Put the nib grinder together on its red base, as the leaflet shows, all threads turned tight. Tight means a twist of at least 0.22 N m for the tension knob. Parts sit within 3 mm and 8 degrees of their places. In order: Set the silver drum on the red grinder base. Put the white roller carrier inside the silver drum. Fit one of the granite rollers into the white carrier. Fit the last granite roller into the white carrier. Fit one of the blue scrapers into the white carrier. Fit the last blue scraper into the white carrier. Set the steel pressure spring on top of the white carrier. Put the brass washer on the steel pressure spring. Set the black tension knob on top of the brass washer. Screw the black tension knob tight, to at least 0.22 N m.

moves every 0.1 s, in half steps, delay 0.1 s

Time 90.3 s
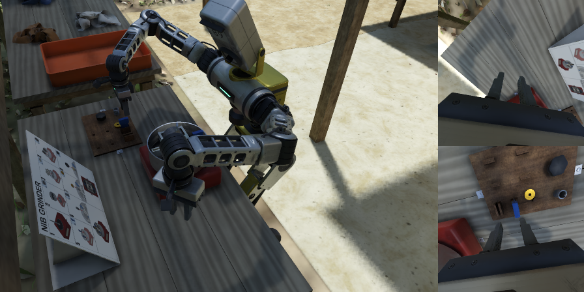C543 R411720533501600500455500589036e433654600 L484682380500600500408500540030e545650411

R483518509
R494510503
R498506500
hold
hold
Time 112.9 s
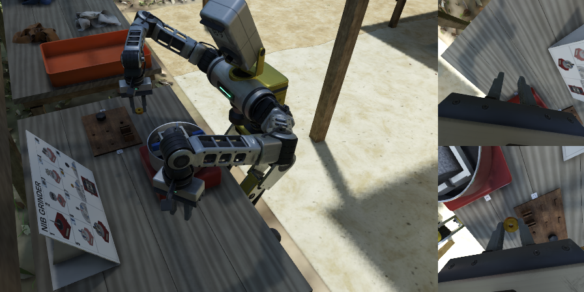C543 R434702512500600500404500472029e431648584 L484682380500600500408500540030e545650411

R571448438500488500500
R573452437500488500500e527462431
R573456437500488498500e531464430
R574456435498486498500e535470429
R575462437498488500500e537474429
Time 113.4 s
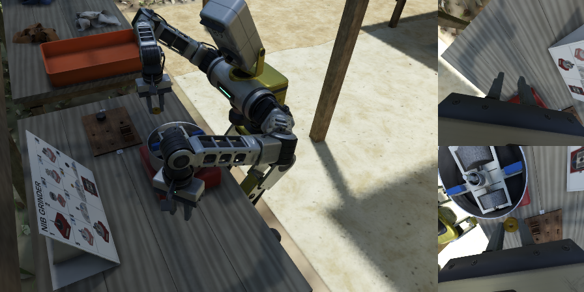C543 R454688495500600501408500461029e437638564 L484682380500600500408500540030e545650411

R568472442500490500500e538480433
R559484450500490500500
R541498463498492500500
R525508478
R511510490500498498500
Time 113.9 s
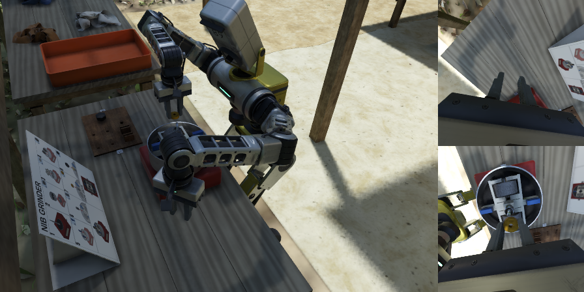C543 R471682480499600500412499452029e446633547 L484682380500600500408500540030e545650411

R504508497
R500506500
hold
hold
hold
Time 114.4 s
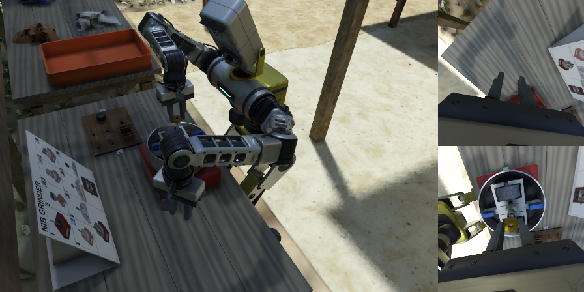C543 R472684478500600500413500451029e446634546 L484682380500600500408500540030e545650411

R498508500
R498516500
R498520500
R500520500
R500522500
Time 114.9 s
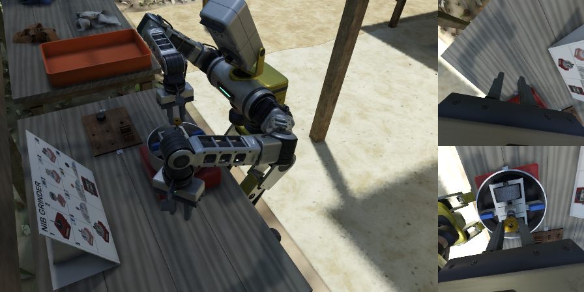C543 R472687478500600500413500451029e445635546 L484682380500600500408500540030e545650411

R500522500
R500524500
R500522500
R500512500
hold
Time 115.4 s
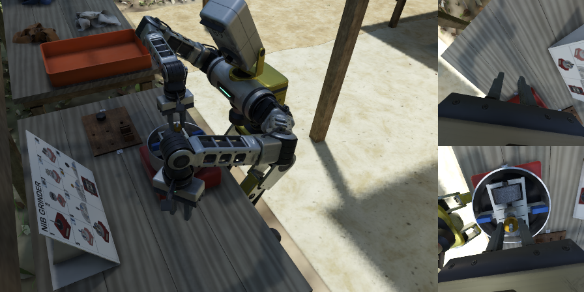C543 R472694478500600500413500451029e444637545 L484682380500600500408500540030e545650411

hold
R500500500500500500517
hold
hold
hold
R500490500
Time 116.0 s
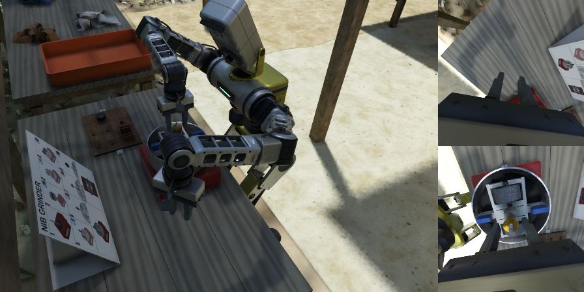C543 R472694478500600500413500451046e444637545 L484682380500600500408500540030e545650411

R500472500
R489460508500500500516
R471454523
R452466538500498500500
R432490554e472504565
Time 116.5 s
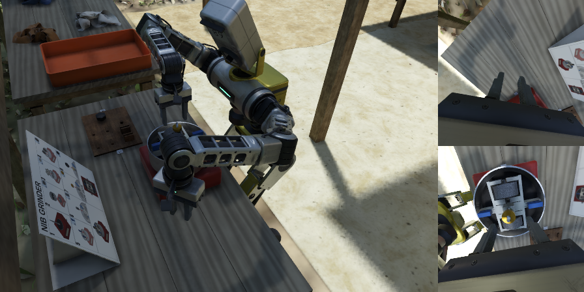C543 R469686481500600500413500451062e444635548 L484682380500600500408500540030e545650411

R421510562
R419520562
R419528562
R421532562
R423532561500498502500
